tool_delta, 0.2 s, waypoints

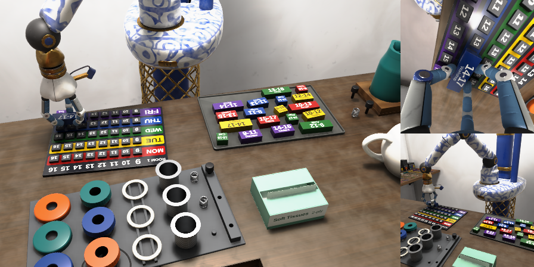R -352 659 797, -1 100 2, 10 3 -100, 35, tips 0 -32 147, 22 9 147, -17 10 145. Base. Camera 706, 1 66 75, 100 -1 0

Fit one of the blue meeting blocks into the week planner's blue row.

R502500507500498498496t500506498i501497500m498497500 B500500500
